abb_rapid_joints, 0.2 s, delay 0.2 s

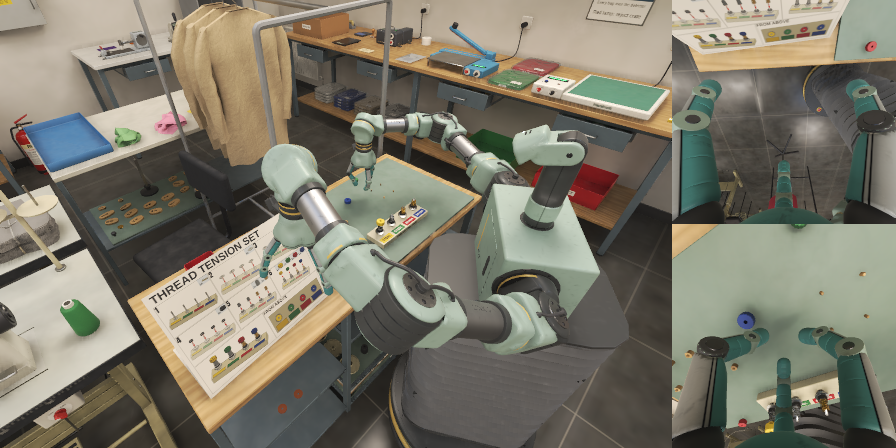R joints 101 64 -96 89 -124 116 -16, 491 -441 896, -1 1 -100, -100 -5 1, 39, tips 0 -28 146, 24 14 147, -24 13 146. L joints 129 32 -103 78 -108 133 -98, 503 214 1125, 0 0 -100, -9 -100 0, 142, tips 0 82 147, 71 -41 147, -71 -41 147. Torso joints 251. Base. Camera 306 666 1664, 20 -73 -66, -97 -24 -3
T_ROB_R: MoveAbsJ [101.2,63.8,-95.6,89.0,-123.5,116.2,-16.3], vmax, fine, tool0;
T_ROB_R: g_MoveTo 39.3;
T_ROB_R: Set_thumb [0.0,-28.0,146.2];
T_ROB_R: Set_index [23.9,13.9,146.7];
T_ROB_R: Set_middle [-23.8,13.5,146.2];
T_ROB_L: MoveAbsJ [129.2,32.4,-103.0,78.1,-108.4,132.8,-98.1], vmax, fine, tool0;
T_ROB_L: g_MoveTo 142.1;
T_ROB_L: Set_thumb [0.0,82.0,146.6];
T_ROB_L: Set_index [71.1,-41.0,146.5];
T_ROB_L: Set_middle [-71.1,-41.0,146.5];
Set_torso [251.4];
Set_base [0.0,0.0,0.0];

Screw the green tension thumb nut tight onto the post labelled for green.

T_ROB_R: MoveAbsJ [102.1,59.1,-103.6,63.3,-118.2,109.3,-83.2], vmax, fine, tool0;
T_ROB_R: g_MoveTo 39.6;
T_ROB_R: Set_thumb [0.0,-28.5,146.2];
T_ROB_R: Set_index [24.3,13.4,146.8];
T_ROB_R: Set_middle [-24.5,13.1,146.3];
